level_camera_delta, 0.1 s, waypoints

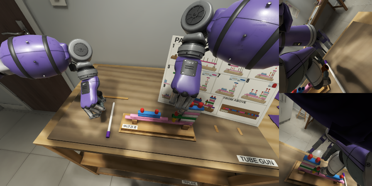R 127 267 206, -1 100 -2, -31 -2 -95, 13, tips 15 27 125, 15 67 126, 6 44 73, -10 40 66. L -145 362 252, 38 92 3, 12 -8 99, 7, tips 18 -31 107, 18 -61 108, 7 -45 63, -10 -43 56. Base. Head 28 46. Camera 435, 0 72 69, 100 0 0

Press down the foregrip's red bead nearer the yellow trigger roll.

R515455490499530500501t500499500i500500500m500500501r500500500 L500500500500499500493t500496498i502509496m500500500r500500500 B500500500 E499500
